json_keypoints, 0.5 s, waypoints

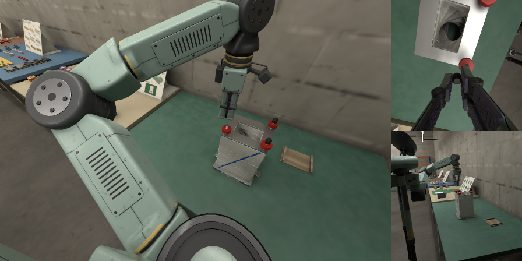R 601 28 296, 2 0 -100, -100 0 -2, 14. Base. Camera 233 23 572, 67 20 -71, 28 -96 0
{"arm": {"points": [599.0, 27.5, 416.1, 617.9, 28.0, 296.4, 583.9, 28.1, 295.8]}, "base": [0.0, 0.0, 0.000]}

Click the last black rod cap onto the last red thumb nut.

{"arm": {"points": [582.2, 27.0, 415.1, 592.4, 27.0, 295.1, 572.4, 27.0, 295.1]}, "base": [0.0, -0.1, 0.000]}
